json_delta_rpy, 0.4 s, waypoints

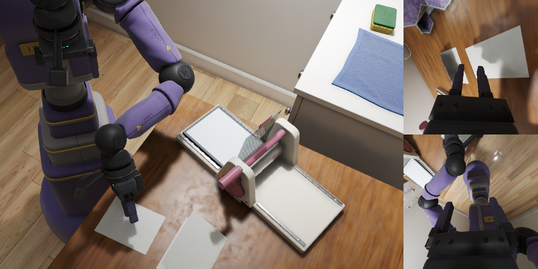R 324 51 385, 0 0 -100, 0 -100 0, 68. L 463 103 75, 58 5 -81, -79 -21 -58, 24. Camera 862 86 932, -54 22 -82, 29 95 6

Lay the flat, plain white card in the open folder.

{"right": {"position": {"x": 0.1, "y": -0.1, "z": 0.0}, "rotation": {"roll": 0.0, "pitch": 0.1, "yaw": 0.0}}, "left": {"position": {"x": 2.2, "y": 2.4, "z": -25.1}, "rotation": {"roll": 0.0, "pitch": 0.0, "yaw": 0.1}}}
